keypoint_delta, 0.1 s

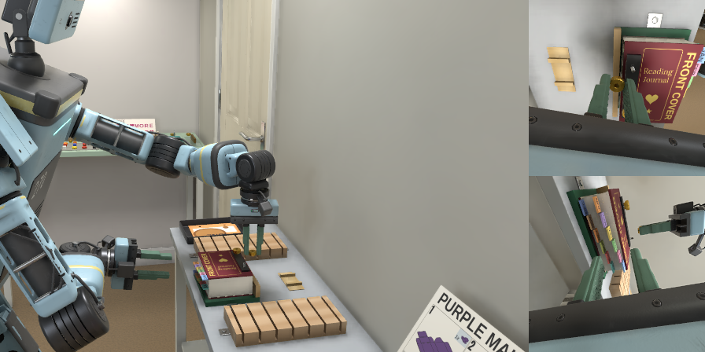R -213 592 1272, 95 14 27, 14 -99 5, 36. L -7 553 1300, 0 100 0, -100 0 -8, 19. Base. Camera 665, 1 27 96, 100 -4 0

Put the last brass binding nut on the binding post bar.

R500500500 L483501486518500500480500499 B500500500
